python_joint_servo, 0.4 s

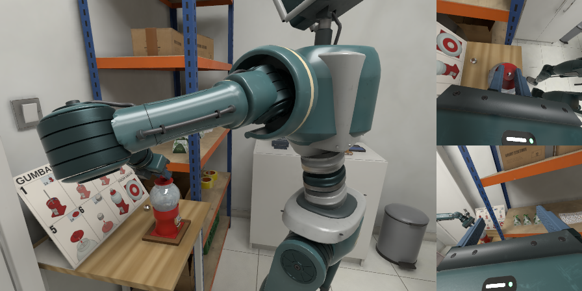R joints 15 34 53 135 -79 89 -10, 345 -318 524, 75 66 -7, 66 -75 -1, 110. L joints 51 80 -72 116 -69 40 -54, 402 236 214, 25 -66 -70, -94 -35 -1, 23. Torso joints 491. Base. Camera -194 625 526, 64 -71 -30, -74 -67 0
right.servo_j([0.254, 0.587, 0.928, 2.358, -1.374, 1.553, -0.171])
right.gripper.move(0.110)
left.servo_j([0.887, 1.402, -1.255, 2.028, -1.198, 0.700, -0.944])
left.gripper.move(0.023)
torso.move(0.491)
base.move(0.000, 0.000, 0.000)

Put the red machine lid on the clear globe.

left.servo_j([0.884, 1.400, -1.256, 2.026, -1.200, 0.696, -0.946])
left.gripper.move(0.039)
